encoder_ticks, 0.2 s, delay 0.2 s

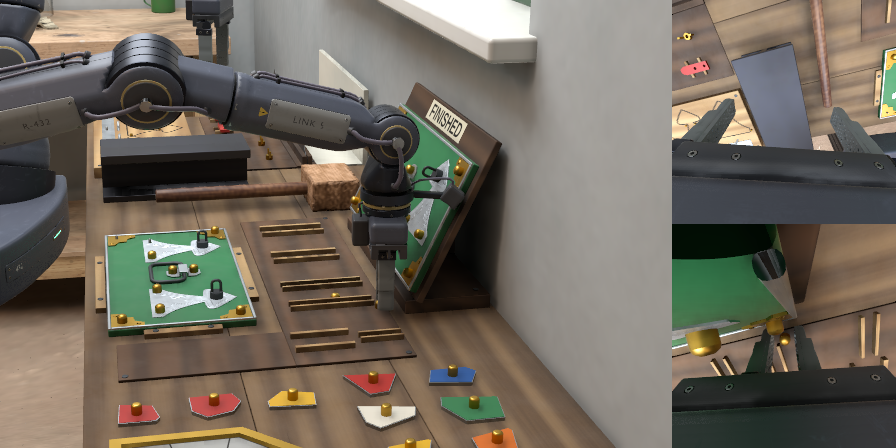R joints -14 82 0 28 -20 75 11, 672 -41 16, 0 -1 -100, 16 -99 1, 23. L joints 17 1 -15 100 -18 68 -27, 330 451 228, 0 0 -100, 0 -100 0, 110. Torso joints 504. Base. Camera 775 -1411 590, -12 94 -32, 99 13 1
1893,2984,2048,2370,1815,2902,2172,23,2237,2065,1874,3189,1845,2826,1745,110,504,0,0,2048

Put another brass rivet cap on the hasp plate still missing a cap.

1893,2990,2047,2363,1815,2904,2171,0,2237,2065,1874,3189,1845,2826,1745,110,504,0,0,2048
